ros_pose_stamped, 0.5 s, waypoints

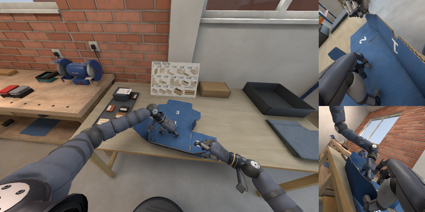R 417 -133 64, 28 72 -64, 23 60 77, 39, tips 15 10 115, 15 85 116, 6 43 74, -10 40 66, -22 39 60. L 506 31 8, 1 0 -100, 5 100 0, 40, tips 16 -9 115, 15 -84 116, 6 -43 74, -10 -40 66, -21 -39 60. Base. Head 11 43. Camera 127 17 617, 72 14 -68, 20 -98 0
right_pose: {position: {x: 0.4174, y: -0.1332, z: 0.0640}, orientation: {x: 0.164, y: 0.890, z: 0.417, w: 0.078}}
right_gripper: {position: 0.0394}
right_thumb: {thumb_x: 0.0154, thumb_y: 0.0096, thumb_z: 0.1152}
right_index: {index_x: 0.0150, index_y: 0.0846, index_z: 0.1162}
right_middle: {middle_x: 0.0063, middle_y: 0.0433, middle_z: 0.0743}
right_ring: {ring_x: -0.0099, ring_y: 0.0398, ring_z: 0.0662}
right_little: {little_x: -0.0216, little_y: 0.0386, little_z: 0.0597}
left_pose: {position: {x: 0.5059, y: 0.0312, z: 0.0084}, orientation: {x: 0.023, y: 1.000, z: -0.001, w: 0.005}}
left_gripper: {position: 0.0399}
left_thumb: {thumb_x: 0.0158, thumb_y: -0.0087, thumb_z: 0.1147}
left_index: {index_x: 0.0153, index_y: -0.0839, index_z: 0.1159}
left_middle: {middle_x: 0.0060, middle_y: -0.0433, middle_z: 0.0741}
left_ring: {ring_x: -0.0100, ring_y: -0.0400, ring_z: 0.0660}
left_little: {little_x: -0.0214, little_y: -0.0388, little_z: 0.0596}
base: {forward: 0.0000, left: 0.0000, turn_left: 0.000}
head: {pan: 0.200, tilt: 0.751}

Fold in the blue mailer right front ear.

right_pose: {position: {x: 0.4592, y: -0.0852, z: 0.0655}, orientation: {x: 0.017, y: 0.907, z: 0.421, w: 0.007}}
right_gripper: {position: 0.0396}
right_thumb: {thumb_x: 0.0148, thumb_y: 0.0091, thumb_z: 0.1151}
right_index: {index_x: 0.0149, index_y: 0.0848, index_z: 0.1165}
right_middle: {middle_x: 0.0063, middle_y: 0.0441, middle_z: 0.0745}
right_ring: {ring_x: -0.0099, ring_y: 0.0399, ring_z: 0.0655}
right_little: {little_x: -0.0214, little_y: 0.0386, little_z: 0.0596}
left_pose: {position: {x: 0.5055, y: 0.0329, z: -0.0056}, orientation: {x: 0.023, y: 1.000, z: -0.001, w: 0.001}}
left_thumb: {thumb_x: 0.0138, thumb_y: -0.0089, thumb_z: 0.1157}
left_index: {index_x: 0.0143, index_y: -0.0847, index_z: 0.1169}
left_ring: {ring_x: -0.0101, ring_y: -0.0400, ring_z: 0.0660}
left_little: {little_x: -0.0215, little_y: -0.0396, little_z: 0.0596}
base: {forward: 0.0001, left: 0.0000, turn_left: 0.000}
